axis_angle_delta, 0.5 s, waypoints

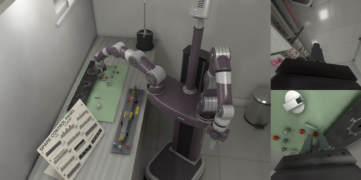R 26 -760 861, -8 -19 -98, 94 -35 -1, 26. L 287 330 1143, 22 0 -98, 0 100 0, 0. Base. Camera 1127 557 2309, -55 -47 -69, -63 78 -3

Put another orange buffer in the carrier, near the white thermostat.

right position: 0.0 0.0 -0.1
left position: 0.0 0.1 0.0
base: 0.0 0.0 0.0
